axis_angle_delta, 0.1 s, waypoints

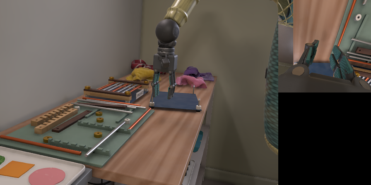R 557 -106 107, 0 -1 -100, 99 13 0, 46. Base. Camera 147 862 366, 46 -86 -24, -88 -48 5

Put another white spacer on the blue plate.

position: 2.8 5.2 -0.1; rotation: 0.76 -0.49 0.43 0.6
base: 0.0 0.0 0.0
